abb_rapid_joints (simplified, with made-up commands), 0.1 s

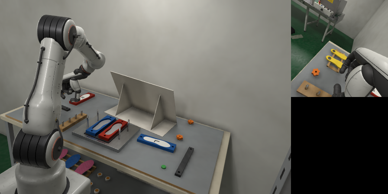R joints -18 19 101 24 72 -112, 511 302 139, -11 2 -99, 0 100 2, 21, tips 23 35 156, 24 94 155, 9 62 103, -14 57 92, -30 56 84. Torso joints 501. Base. Camera -344 -496 683, 85 34 -39, 42 -90 11
MoveAbsJ [-18.2,18.5,101.2,24.5,71.7,-112.3], v10, fine, tool0;
g_MoveTo 21.1;
Set_thumb [23.1,35.4,156.2];
Set_index [24.3,94.0,155.4];
Set_middle [9.1,61.6,103.3];
Set_ring [-14.1,57.1,92.5];
Set_little [-30.1,55.8,83.6];
Set_torso [501.2];
Set_base [0.0,0.0,0.0];

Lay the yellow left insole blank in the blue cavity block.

MoveAbsJ [-22.2,18.8,100.8,26.5,67.2,-109.0], v300, fine, tool0;
g_MoveTo 22.9;
Set_thumb [23.3,35.3,154.3];
Set_index [23.9,97.6,155.7];
Set_middle [9.1,62.0,105.4];
Set_ring [-14.1,57.1,94.3];
Set_little [-29.4,55.8,84.5];
Set_base [-0.1,0.0,0.0];
